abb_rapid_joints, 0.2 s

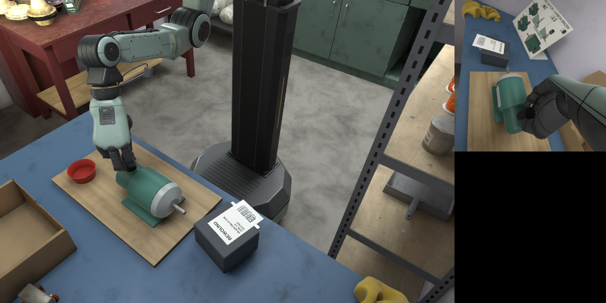R joints -10 30 79 15 -88 -35, 677 167 155, -13 -16 -98, 66 72 -20, 24, tips 19 34 148, 31 76 150, 8 77 150, -14 51 68. Torso joints 789. Base. Camera 976 764 771, -54 -47 -70, -66 75 0
MoveAbsJ [-10.2,29.7,79.4,14.6,-88.3,-35.0], vmax, fine, tool0;
g_MoveTo 23.9;
Set_thumb [19.2,33.9,148.3];
Set_index [31.1,76.3,149.8];
Set_middle [8.0,77.5,149.5];
Set_ring [-13.6,51.0,68.1];
Set_torso [789.3];
Set_base [0.0,0.0,0.0];

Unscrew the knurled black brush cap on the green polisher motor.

MoveAbsJ [-9.1,33.2,73.3,20.6,-92.3,-53.4], vmax, fine, tool0;
g_MoveTo 9.0;
Set_thumb [20.2,50.9,143.4];
Set_index [28.9,66.3,147.0];
Set_middle [7.9,68.9,146.4];
Set_ring [-13.6,51.9,67.9];
Set_base [-0.2,0.0,0.0];
